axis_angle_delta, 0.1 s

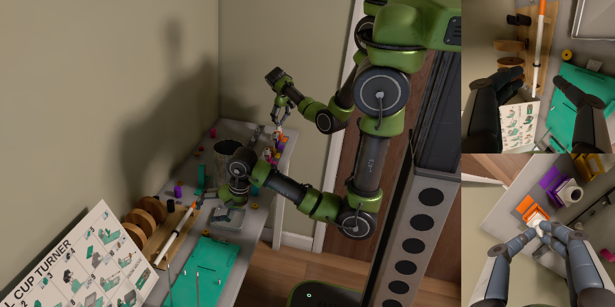R 425 -545 897, 8 7 -99, 64 76 10, 4, tips 0 -11 146, 12 10 146, -12 9 146. L 506 201 929, 71 0 -71, -71 0 -71, 47, tips 0 33 145, 12 -31 147, -12 -31 147. Base. Camera 157 1104 1751, 25 -81 -53, -95 -30 2

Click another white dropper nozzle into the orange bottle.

right position: 0.0 0.0 -0.1; rotation: -0.16 0.98 0.15 0.1; gripper: 1.0; thumb: 0.0 -0.3 0.0; index: 0.0 0.4 0.0; middle: 0.0 0.5 0.0
left position: 0.0 0.0 0.0; rotation: -0.93 -0.36 0.00 0.1; gripper: 4.7; thumb: 0.0 0.0 0.0; index: 0.0 -0.1 0.0; middle: 0.0 -0.1 0.0
